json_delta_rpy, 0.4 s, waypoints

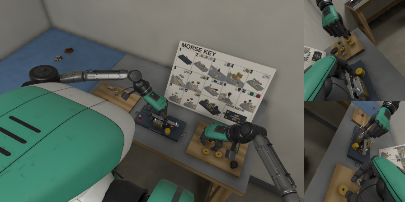R 431 -240 77, 0 0 -100, 23 97 0, 10, tips 16 29 124, 15 65 125, 6 43 74, -10 40 66, -21 39 59. L 463 -2 63, -12 -15 -98, 3 99 -15, 33, tips 15 -14 124, 15 -80 125, 6 -44 72, -10 -42 63, -22 -40 56. Base. Camera -45 -220 849, 58 28 -77, 44 -90 1

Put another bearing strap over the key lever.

{"right": {"position": {"x": 0.0, "y": 0.1, "z": 0.0}, "thumb": {"thumb_x": -0.2, "thumb_y": -0.2, "thumb_z": 0.0}, "index": {"index_x": -0.1, "index_y": -0.4, "index_z": -0.4}, "middle": {"middle_x": -0.1, "middle_y": 0.1, "middle_z": 0.2}, "ring": {"ring_x": -0.1, "ring_y": 0.1, "ring_z": -0.8}, "little": {"little_x": 0.3, "little_y": -0.2, "little_z": -0.5}}, "left": {"position": {"x": -0.4, "y": 0.7, "z": 12.2}, "grip": 0.35, "thumb": {"thumb_x": -0.5, "thumb_y": 0.1, "thumb_z": 0.0}, "index": {"index_x": 0.2, "index_y": 0.7, "index_z": 0.0}, "middle": {"middle_x": 0.0, "middle_y": 0.0, "middle_z": 2.0}, "ring": {"ring_x": 0.0, "ring_y": 0.7, "ring_z": 1.6}, "little": {"little_x": 0.3, "little_y": -0.1, "little_z": 3.1}}, "base": {"forward": 0.1, "left": 0.2, "turn_left": 0.0}}
